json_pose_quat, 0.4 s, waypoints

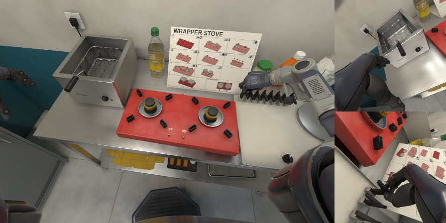R 551 -451 88, 39 -10 -91, 25 97 0, 1, tips 15 38 124, 24 54 126, 6 55 125, -10 40 60, -21 39 54. L 422 380 312, 0 0 -100, -98 20 0, 96, tips 15 12 123, 21 -106 124, 4 -106 125, -13 -107 122, -28 -104 102. Base. Head -7 57. Camera 103 -9 666, 53 -6 -84, -12 -99 0
{"right": {"position": [0.551, -0.451, 0.088], "rotation": [0.206, 0.123, 0.970, -0.026], "gripper": 0.001, "thumb": [0.015, 0.038, 0.124], "index": [0.024, 0.054, 0.126], "middle": [0.006, 0.055, 0.125], "ring": [-0.010, 0.040, 0.060], "little": [-0.021, 0.039, 0.054]}, "left": {"position": [0.422, 0.380, 0.312], "rotation": [0.001, 0.633, -0.774, -0.001], "gripper": 0.096, "thumb": [0.015, 0.012, 0.123], "index": [0.021, -0.106, 0.124], "middle": [0.004, -0.106, 0.125], "ring": [-0.013, -0.107, 0.122], "little": [-0.028, -0.104, 0.102]}, "base": [0.000, 0.000, 0.000], "head": [-0.121, 0.999]}

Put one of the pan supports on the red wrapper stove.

{"right": {"position": [0.550, -0.451, 0.108], "rotation": [0.206, 0.119, 0.971, -0.025], "gripper": 0.000, "thumb": [0.016, 0.050, 0.120], "index": [0.022, 0.046, 0.123], "middle": [0.005, 0.050, 0.123], "ring": [-0.010, 0.041, 0.057], "little": [-0.021, 0.040, 0.052]}}
